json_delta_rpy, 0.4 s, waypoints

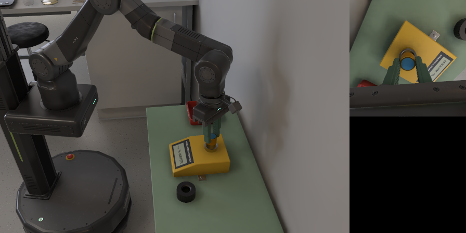R 665 -302 941, 6 -6 -100, -63 -78 0, 29. Camera 643 -1080 1648, -9 77 -63, 99 11 0

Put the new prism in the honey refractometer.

{"arm": {"position": {"x": -0.1, "y": -0.3, "z": -20.3}, "grip": 0.21}}
